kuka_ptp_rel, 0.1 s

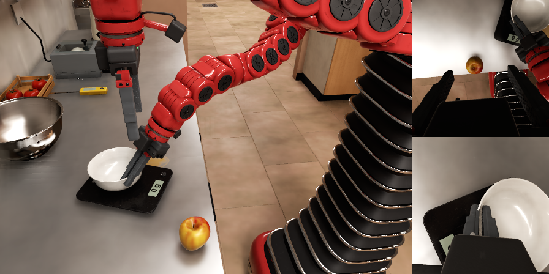R joints 4 16 -26 10 -42 -20 -7, 714 165 75, 58 21 -79, 60 -77 24, 4. L joints 55 36 -27 5 16 -40 6, 656 282 323, 0 0 -100, 0 -100 0, 80. Torso joints 829. Camera 588 759 614, -10 -81 -58, -99 12 0

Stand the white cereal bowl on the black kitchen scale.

R: PTP_REL {A1 -0.01, A2 0.02, A3 0.02, A4 -0.02, A5 0.04, A6 0.01, A7 0.05}
R: GRIP(0.0)
L: PTP_REL {A1 -0.05, A2 0.01, A3 0.03, A4 -0.02, A5 0.01, A6 0.02, A7 -0.03}
